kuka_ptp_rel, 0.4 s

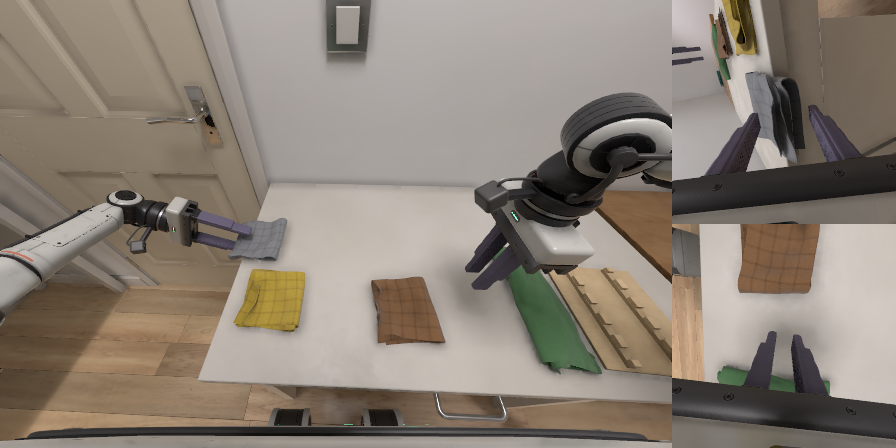R joints 118 63 -112 128 -79 85 -26, 349 -253 902, 0 0 -100, 100 -3 0, 22. L joints 53 49 -64 54 139 -84 -14, 507 242 799, -3 -91 -42, 1 42 -91, 70. Torso joints 294. Base. Head 0 48. Camera 149 0 1261, 67 0 -74, 0 -100 0

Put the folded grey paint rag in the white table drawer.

L: PTP_REL {A1 -0.32, A2 0.09, A3 0.23, A4 2.46, A5 -0.31, A6 1.77, A7 1.47}
